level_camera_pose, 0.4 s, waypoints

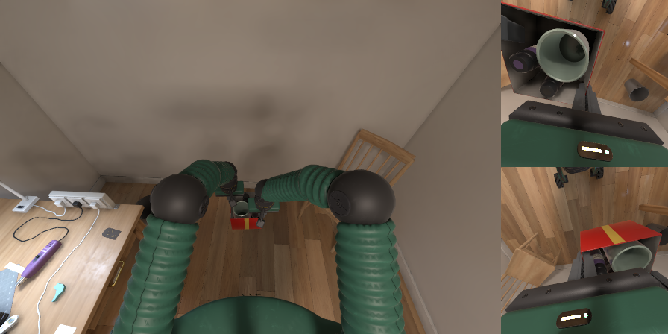R 48 747 406, 0 97 23, -100 0 -3, 2. L -83 750 480, 0 98 22, -100 0 -3, 2. Base. Head 0 48. Camera 1768, 0 74 67, 100 0 0
R512687352500597523400500497002 L479687370500598522400500497002 B500500500 E500500

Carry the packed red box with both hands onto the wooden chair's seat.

R512687352499597523400500497000 L479688371499597522400500496000 B546500464 E499500
